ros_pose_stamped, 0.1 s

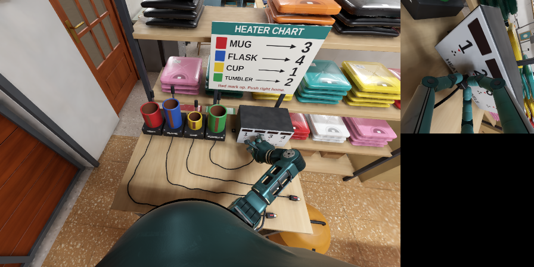R 493 -366 64, 81 -23 -54, 2 -91 42, 15, tips 0 -19 151, 7 4 147, -17 10 151. Base. Camera 103 -13 733, 59 -10 -80, -17 -99 0
pose: {position: {x: 0.4935, y: -0.3660, z: 0.0640}, orientation: {x: 0.870, y: 0.109, z: 0.441, w: 0.189}}
gripper: {position: 0.0154}
thumb: {thumb_x: 0.0000, thumb_y: -0.0195, thumb_z: 0.1512}
index: {index_x: 0.0072, index_y: 0.0042, index_z: 0.1474}
middle: {middle_x: -0.0175, middle_y: 0.0101, middle_z: 0.1510}
base: {forward: 0.0000, left: 0.0000, turn_left: 0.000}

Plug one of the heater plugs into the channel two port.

pose: {position: {x: 0.4778, y: -0.3629, z: 0.0708}, orientation: {x: 0.873, y: 0.088, z: 0.438, w: 0.195}}
gripper: {position: 0.0289}
thumb: {thumb_x: 0.0000, thumb_y: -0.0255, thumb_z: 0.1512}
index: {index_x: 0.0182, index_y: 0.0102, index_z: 0.1504}
middle: {middle_x: -0.0225, middle_y: 0.0131, middle_z: 0.1510}
base: {forward: 0.0002, left: 0.0000, turn_left: 0.000}
